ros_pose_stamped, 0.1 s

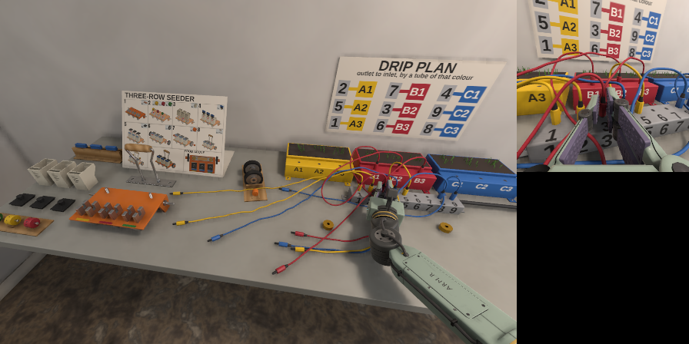R 836 -300 67, 97 -25 -5, -25 -97 6, 11. Base. Head 9 38. Camera 238 15 551, 78 12 -61, 16 -99 0
pose: {position: {x: 0.8358, y: -0.2999, z: 0.0674}, orientation: {x: 0.721, y: -0.071, z: 0.680, w: 0.109}}
gripper: {position: 0.0113}
base: {forward: 0.0000, left: 0.0000, turn_left: 0.000}
head: {pan: 0.159, tilt: 0.665}

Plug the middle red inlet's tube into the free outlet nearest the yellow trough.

pose: {position: {x: 0.8369, y: -0.3007, z: 0.0384}, orientation: {x: 0.740, y: -0.076, z: 0.661, w: 0.103}}
gripper: {position: 0.0002}
